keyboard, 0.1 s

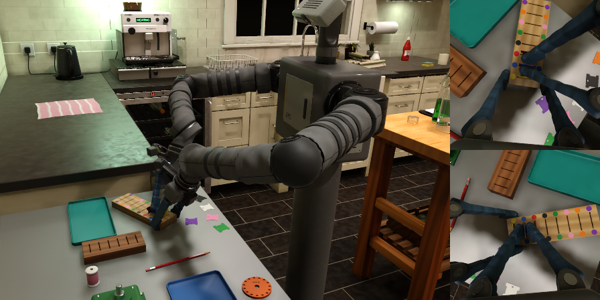R -186 600 1035, -30 87 -40, -79 0 61, 8. L -162 619 1013, -40 87 30, 60 0 80, 71. Camera 1493, 1 37 93, 100 -2 0

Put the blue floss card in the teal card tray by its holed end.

R> x8 L> x10
